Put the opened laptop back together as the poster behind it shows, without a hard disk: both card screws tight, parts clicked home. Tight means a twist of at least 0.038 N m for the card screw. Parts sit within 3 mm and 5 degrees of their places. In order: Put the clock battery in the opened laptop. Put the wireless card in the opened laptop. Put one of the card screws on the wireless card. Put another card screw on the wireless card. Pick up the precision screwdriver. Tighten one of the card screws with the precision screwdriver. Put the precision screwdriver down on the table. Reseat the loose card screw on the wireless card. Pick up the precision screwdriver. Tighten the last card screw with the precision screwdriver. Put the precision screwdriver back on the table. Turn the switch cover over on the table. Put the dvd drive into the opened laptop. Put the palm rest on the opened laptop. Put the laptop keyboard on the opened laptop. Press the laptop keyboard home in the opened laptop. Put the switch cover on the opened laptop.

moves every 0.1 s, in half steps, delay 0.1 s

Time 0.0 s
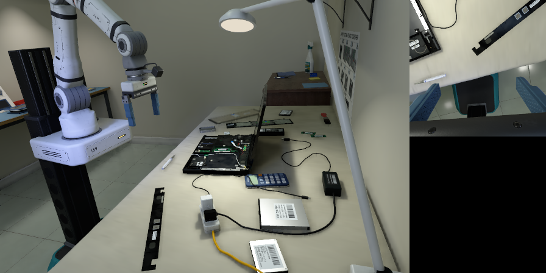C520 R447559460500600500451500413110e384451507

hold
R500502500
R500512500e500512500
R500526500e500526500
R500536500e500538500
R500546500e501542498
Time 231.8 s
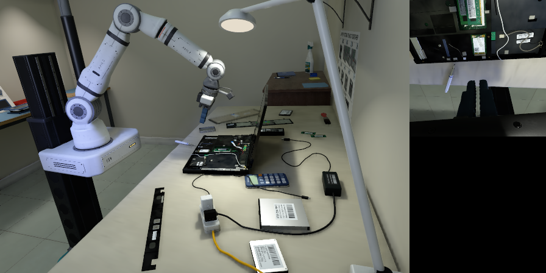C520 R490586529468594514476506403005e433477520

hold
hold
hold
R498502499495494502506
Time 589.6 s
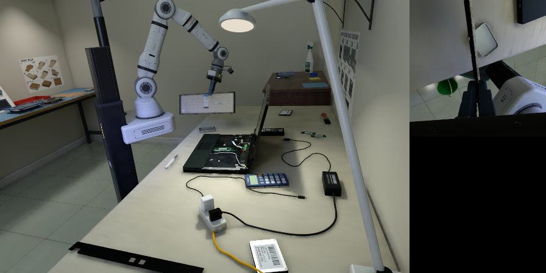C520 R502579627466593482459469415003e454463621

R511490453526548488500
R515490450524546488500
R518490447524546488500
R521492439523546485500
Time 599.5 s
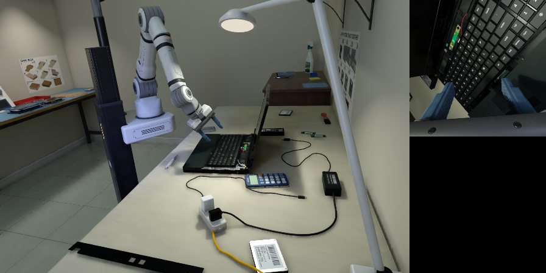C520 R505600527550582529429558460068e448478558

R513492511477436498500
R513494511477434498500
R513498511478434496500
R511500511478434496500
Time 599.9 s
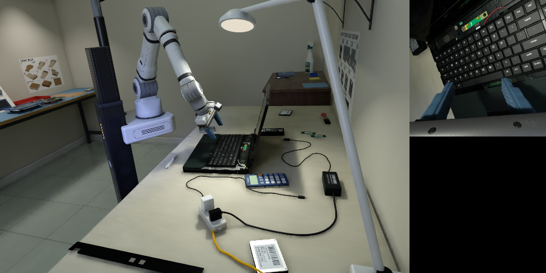C520 R507598529536586536459549423068e452479559

R512500509477434498500
R512502509477434498500
R512504509477434498500
R512506507478434496500
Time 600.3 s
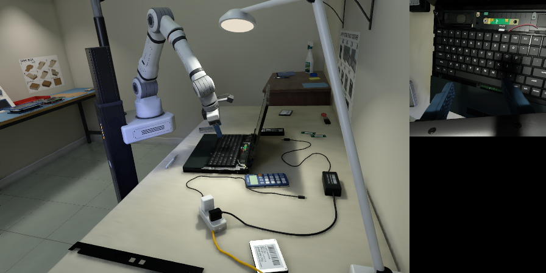C520 R510598531520592535503535406068e457479562

R512506507478436496500
R513510505479438499500
R515510506477438498500
R515514506478436496500
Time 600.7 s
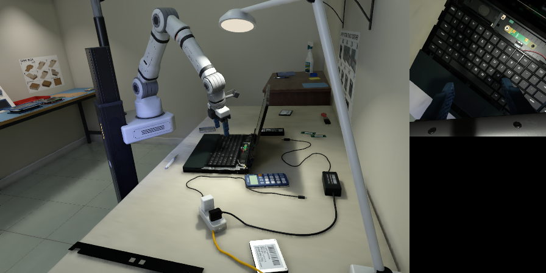C520 R512600532507596526549520415068e462480566

R513514505478436496500
R516520504480438497500
R516522504480440497500
R515528506482448497500
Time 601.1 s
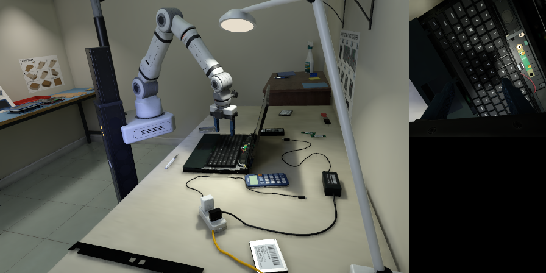C520 R516603533500599512583506445068e466480569

R513530505484458498500
R511526504490472498500
R507518503494486498500
R503510499
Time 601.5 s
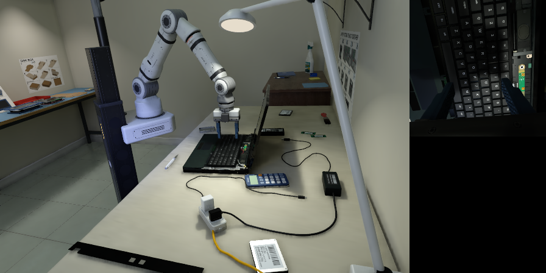C520 R519609534500600501596501474068e470481571

R500504500
R500500500500500500500
hold
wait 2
R497504486
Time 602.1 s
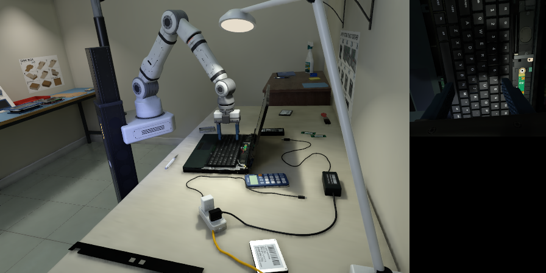C520 R519611534500600500597500476068e471482571

R494512472
R490518458
R489522455
R493520467
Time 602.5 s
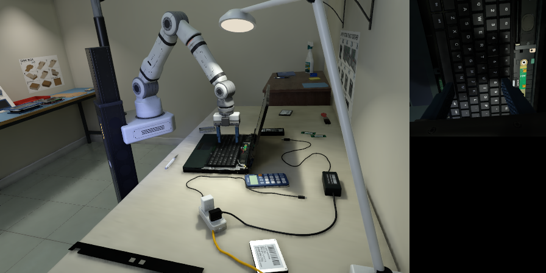C520 R517614528500600500597500476068e471485566

R496516483
R500510496
R501508498
R500504500
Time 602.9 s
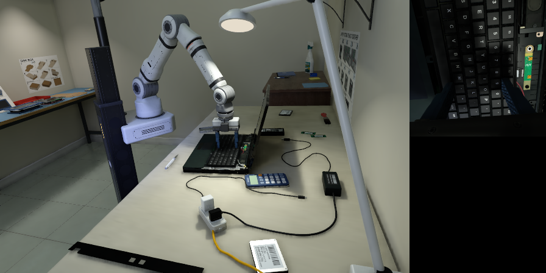C520 R517617525500600500597500476068e471487564

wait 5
R500500500
hold
hold
R497500501
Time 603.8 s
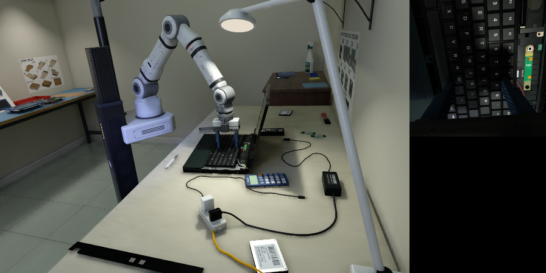C520 R517617524500600500597500476068e472487564

hold
R496500500
R494500500
R494500500
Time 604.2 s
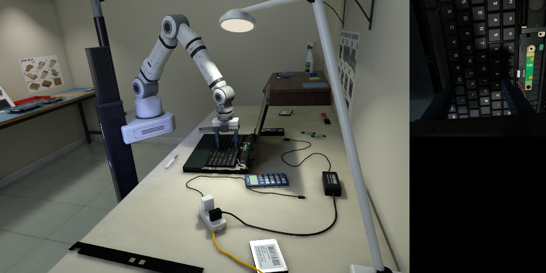C520 R516617525500600500597500476068e471487564

R494500500
hold
hold
hold
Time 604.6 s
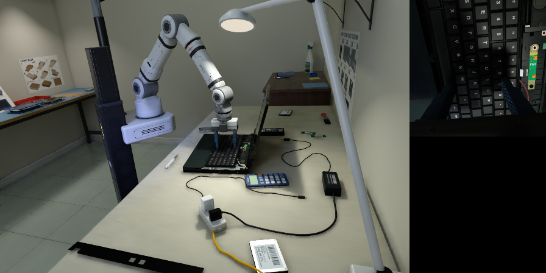C520 R515617525500600500597500476068e471487564

hold
R499500502
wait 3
R498500499
R497500501
hold
R497500503
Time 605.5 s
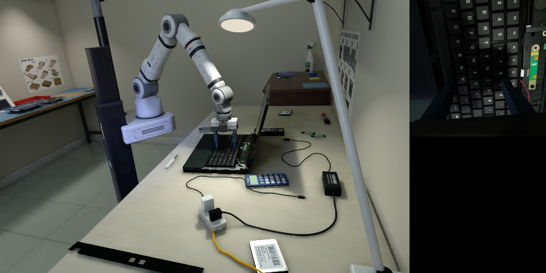C520 R515617525500600500597500476068e471486564

R497500503500498500500
R497500503
R497500501
hold
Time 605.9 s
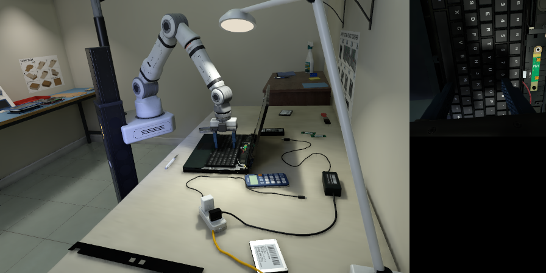C520 R514617525500600500597500477068e470486564

hold
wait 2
R501502498
hold
hold
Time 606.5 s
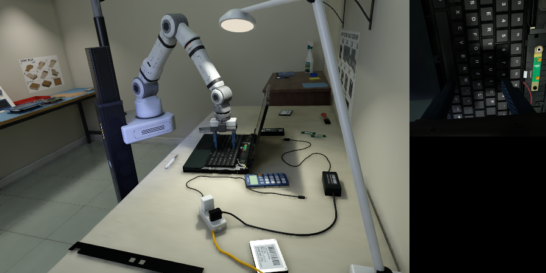C520 R514617525500600500597500477068e470486564

hold
R500500500
R499500502
hold
R497502503
R496502505
R495500502
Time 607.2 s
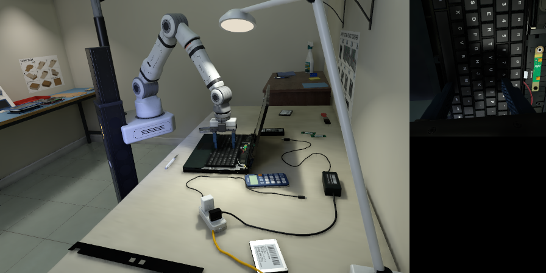C520 R514617526500600500597500477068e470486564

R497500501
hold
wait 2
R497500501
R497500501500498500500
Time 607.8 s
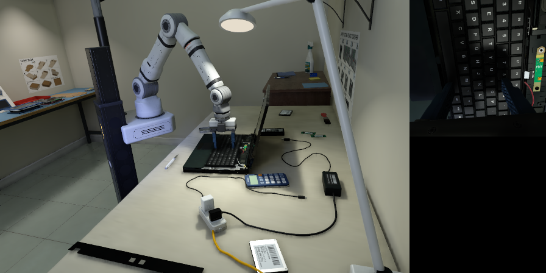C520 R513617526500600500597500477068e470486565

R497500501
R497502501
hold
R498500499
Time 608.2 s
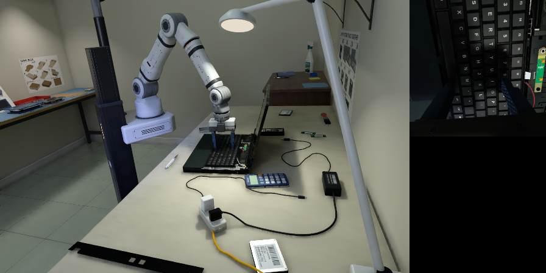C520 R513617526500600500597499477068e470486565

R498500499
hold
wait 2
R500498500
R500496500
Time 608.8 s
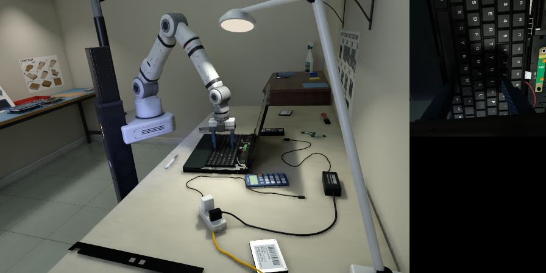C520 R513617526500600500597499477068e470485565

hold
R500500500
R500504500
R500508500
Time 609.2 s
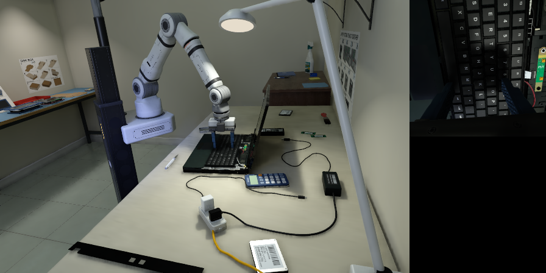C520 R513617526500600500597500477068e469485565

R500508500
R500510500
hold
hold
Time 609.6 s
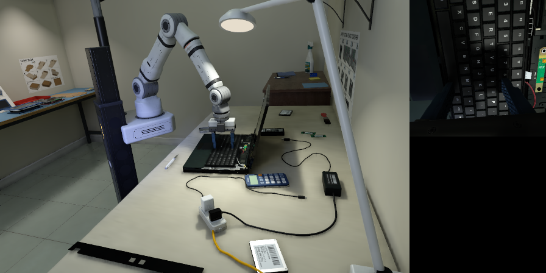C520 R513617526500600500597500477068e470486564

R500510500500500500500
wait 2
R500506500
R500504500
R500500500
R500496500
